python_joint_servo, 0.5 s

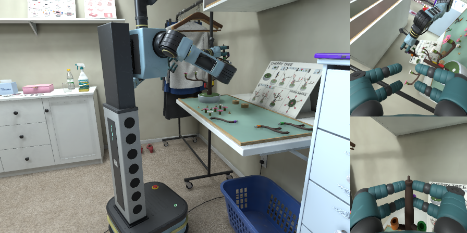R joints 56 30 -67 115 148 76 -13, 602 -77 1168, 99 -4 16, -4 -100 -1, 5, tips 19 -10 107, 19 11 107, -19 13 108, -19 -11 108. L joints -10 19 24 121 116 -72 -39, 423 201 1096, 42 -89 18, -32 -33 -89, 20, tips 19 18 109, 19 -18 109, -19 -18 109, -19 19 109. Torso joints 709. Base. Camera -526 -1061 1168, 56 78 -29, 80 -59 -3
right.servo_j([0.969, 0.515, -1.165, 2.006, 2.591, 1.330, -0.233])
right.gripper.move(0.005)
right.move_thumb(0.019, -0.010, 0.107)
right.move_index(0.019, 0.011, 0.107)
right.move_middle(-0.019, 0.013, 0.108)
right.move_ring(-0.019, -0.011, 0.108)
left.servo_j([-0.167, 0.324, 0.416, 2.116, 2.023, -1.262, -0.679])
left.gripper.move(0.020)
left.move_thumb(0.019, 0.018, 0.109)
left.move_index(0.019, -0.018, 0.109)
left.move_middle(-0.019, -0.018, 0.109)
left.move_ring(-0.019, 0.019, 0.109)
torso.move(0.709)
base.move(0.000, 0.000, 0.000)

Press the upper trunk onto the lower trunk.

right.servo_j([0.913, 0.252, -1.144, 2.026, 2.634, 1.504, -0.438])
right.gripper.move(0.000)
right.move_thumb(0.019, 0.001, 0.099)
right.move_index(0.019, -0.007, 0.091)
right.move_middle(-0.019, -0.007, 0.089)
right.move_ring(-0.019, 0.008, 0.090)
left.servo_j([-0.167, 0.323, 0.415, 2.114, 2.023, -1.263, -0.682])
left.gripper.move(0.021)
left.move_index(0.019, -0.019, 0.109)
left.move_middle(-0.019, -0.019, 0.109)
left.move_ring(-0.019, 0.019, 0.108)
torso.move(0.710)
